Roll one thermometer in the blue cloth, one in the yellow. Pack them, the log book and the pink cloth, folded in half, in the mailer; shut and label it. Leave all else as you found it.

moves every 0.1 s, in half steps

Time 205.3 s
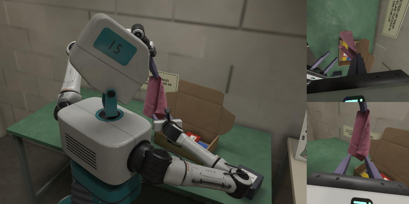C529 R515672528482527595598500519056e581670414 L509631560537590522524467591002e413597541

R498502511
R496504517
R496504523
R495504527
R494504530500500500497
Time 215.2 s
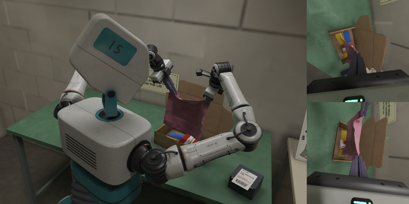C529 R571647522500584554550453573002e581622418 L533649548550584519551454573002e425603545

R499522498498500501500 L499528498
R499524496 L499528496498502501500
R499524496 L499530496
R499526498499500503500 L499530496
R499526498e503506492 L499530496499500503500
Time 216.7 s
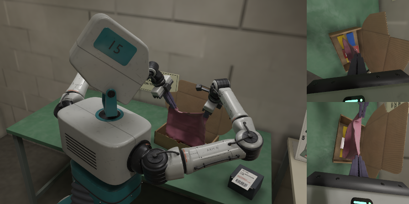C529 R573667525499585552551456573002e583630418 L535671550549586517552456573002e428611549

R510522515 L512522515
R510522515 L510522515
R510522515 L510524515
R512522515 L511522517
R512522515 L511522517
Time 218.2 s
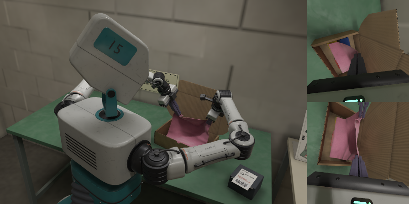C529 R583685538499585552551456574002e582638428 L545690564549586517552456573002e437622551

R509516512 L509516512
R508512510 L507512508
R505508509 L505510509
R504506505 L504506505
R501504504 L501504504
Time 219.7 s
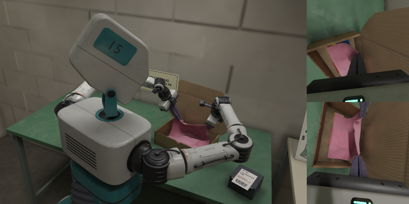C529 R583695539499585553551455573002e582642429 L546698565549585517552455573002e439626551

R495526491502500499500 L495522491e493502503
R491524488 L493522492502500499500e496502501
R491524486501500497500e506502481 L492524490502500499500e496502501
R491522486503498497500 L491522486504500499500e493502503
R488520485 L489520487504500499500
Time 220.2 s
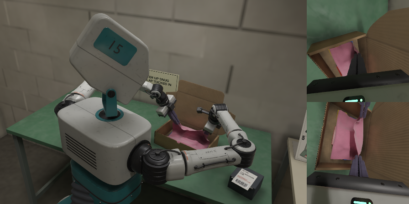C529 R581701536500584555550452572002e583644424 L543704562551584519551453572002e437626552

R489522483502500499500 L490518485504500499500
R487520483504500499500 L490518485
R488520481 L488518485503500497500
R487518483503500497500 L488518485
R487518483503500497500 L491516486504500499500
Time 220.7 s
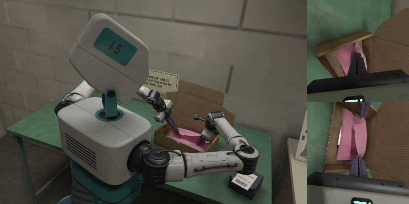C529 R578706531502582557549449571002e584646419 L541709558553582521550450571002e435627553

R489518483 L491514486504500499500e491514505
R489516483504500499500 L492516484e485536512
R488514485 L491514486501500497500e478550515
R490514485504500499500 L491512486503500497500e482560513
R490516485 L491510488e478558510
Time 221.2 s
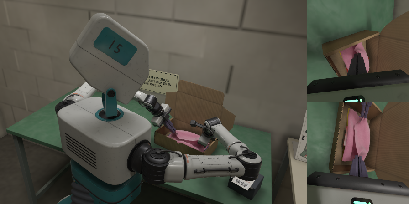C529 R575711527504580560549446569002e585648413 L538713554554581523549447569002e432637555

R491514486503500497500e501508485 L492510490504500499500e485552506
R491514488503500497500e501504487 L492512490506500498500e484550502
R490510491503498497500 L495508491505500496500e490538502
R492516490503498497500 L495512491503500497500e485540501
R495510493 L496506495e489532500
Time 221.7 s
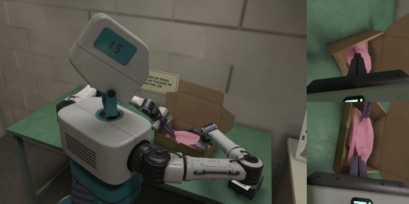C529 R573714524505578562547443568002e585650410 L536716552556579526548444568002e428650556

R495508493502500499500 L497504497504500499500e496520500
R499506496 L497504497e496518500
R499504498502500499500 L499502496e496514500
Le496510500
L500502500
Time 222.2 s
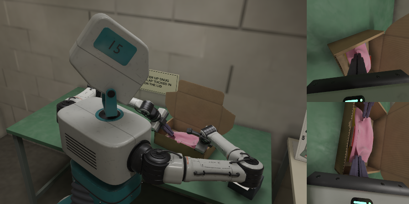C529 R572716523506578563546442567002e585651408 L536716551556578527548443567002e427654556

hold
hold
R500500500498500501500
R499502498 L499502498498502501500e496510500
R499504498496500501500 L499504496497504503500e497514499
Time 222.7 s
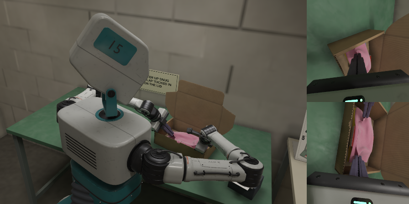C529 R572716523505578562547443568002e585651409 L536717551556579526549444567002e427655556

R497506497495500504500 L497506497496506506500e501512497
R497506497493500505500 L496506495497506508500
R496508495493500505500 L496506495497506510500
R496508495493500505500 L496508495497506508500
R499506496495500504500 L498506494496506506500
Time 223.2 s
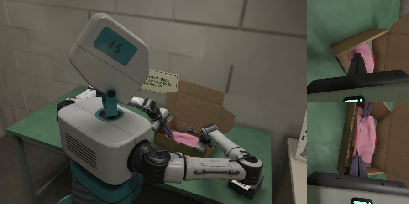C529 R571718522502582557549449571002e585650410 L535719550551583520556450566002e427656556

R499504498496500501500 L499504496498504505500
R499502498496500501500 L499500496500504504500
hold
L500500500
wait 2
R500500500500500500518 L500500500500500500518
hold
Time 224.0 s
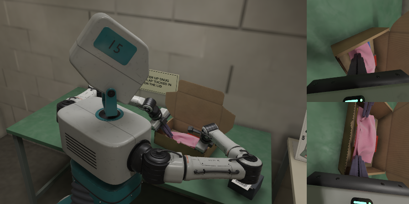C529 R571718521501583556550451572002e585650411 L534719549550585518559452565002e428656556

hold
hold
hold
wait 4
R499498498 L500498500
R499496498 L499496498
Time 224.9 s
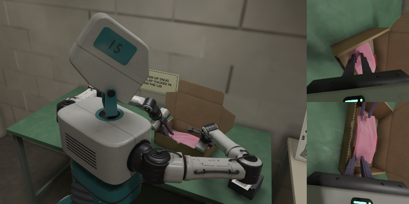C529 R571718521501583556550451572020e585650411 L534719549550585518559452565020e428655556

R499492498 L499492498
R499488498 L497488499
R499484498 L497484497
R499480496 L499482496
R497476497 L499478496
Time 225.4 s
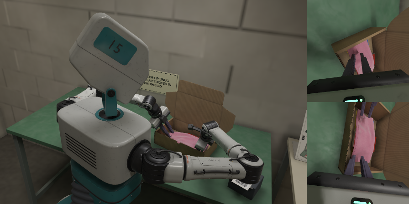C529 R571714520501583556550451572020e585649410 L534715549550585518559452565020e428654556

R497472497 L497474497
R496470495 L496468495
R496466495 L496466495
R496460495 L496462495e501474502
R495458493 L496460495
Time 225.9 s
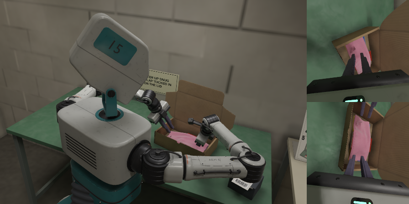C529 R570705519501583556550451572020e586646409 L533706547550585518559451565020e427649557

R495460493 L495460493
R495462493 L495460493
R496466495 L496464495
R497472497e499482498 L499474496
R499482498 L499482496
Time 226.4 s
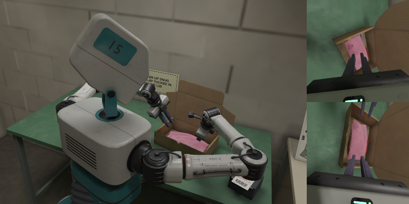C529 R568695518501583556550451572020e586641407 L532696546550585518559452565020e427645557

R499488498 L499488498
hold
hold
L500500500
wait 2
L503504501498500501500
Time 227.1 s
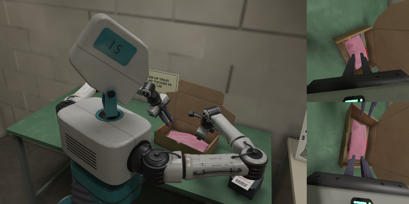C529 R568694518501583556550451572020e586641407 L532695546550585518559452565020e427644557

L505512502497498503495
L508520505498498505500
L509528507497498510493
L512534510498498511500
L515538511498496511495
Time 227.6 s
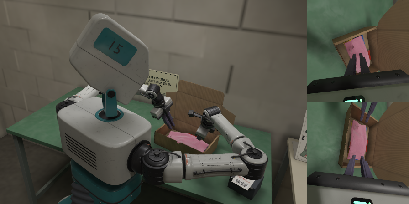C529 R568694518501583556550451572020e586641407 L535702548543589517561458567007e432646556

L516540513496496512500
L515540511496496512497
L514538510495496510500
L514536510497498510500
L512532508498498507500
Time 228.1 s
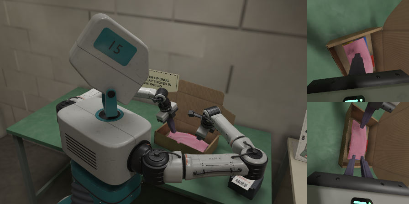C529 R568694518501583556550451572020e586641407 L539713551532594514563467570000e442649553

L507530506498498505500
L503526503
L501524502501500502500
L500522500e504500499
L500520500e502502499
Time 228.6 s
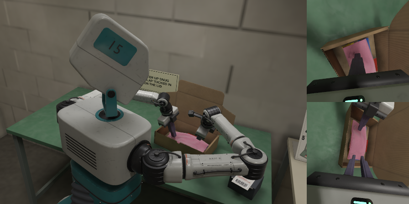C529 R568694518501583556550451572020e586641407 L539719551530594514563470571000e444651551

L500516500
L497514499
L497510499
L496504500
L491502499
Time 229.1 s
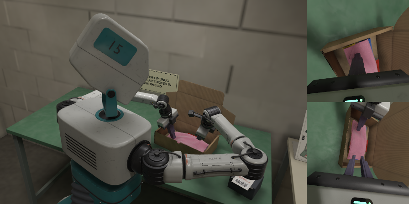C529 R568694518501583556550451572020e586641407 L538722551530594514563469571000e444653552

L489502500
L489502498
L486502497
L483502496
L483502496
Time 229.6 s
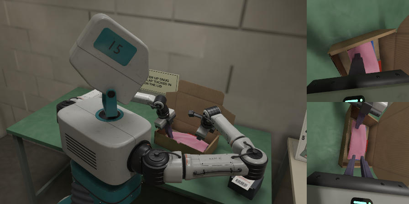C529 R568694518501583556550451572020e586641407 L535723550530594514563469571000e441653553

L484502497
L486502497
L486502497
L484502497
L484500497
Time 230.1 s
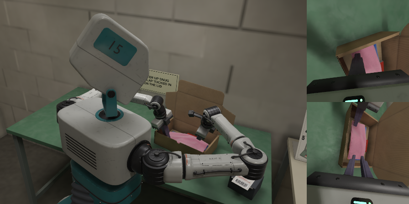C529 R568694518501583556550451572020e586641407 L530723549530594514563469571000e437653554

L486500497
L488496496
L490492495
L493484498
L496476500
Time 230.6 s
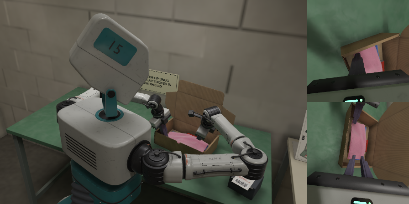C529 R568694518501583556550451572020e586641407 L528721548530594514563469571000e434652555

L498468501
L502466499
L501468497
L501472497
L502480499
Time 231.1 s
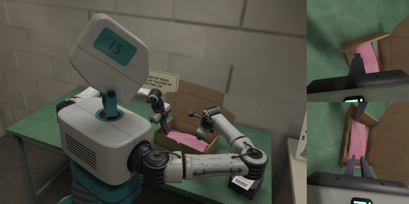C529 R568694518501583556550451572020e586641407 L528712548530594514563469571000e434649555

L500490500
L500496500
L500498500
hold
hold
R500498500 L500496500500502500500
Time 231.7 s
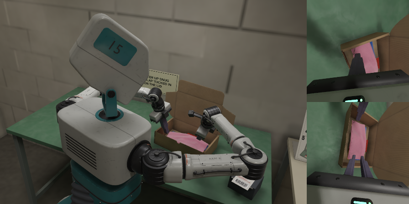C529 R568694518501583556550451572020e586641407 L528711548530594514563469571000e434648555

R503494501 L500492500503506501500
R505488502499502498500 L498484501506512504500
R507486502 L497476499507518508500
R509482501499502496500 L496468500510522509500
R511478502497502497500 L496464500512526510500
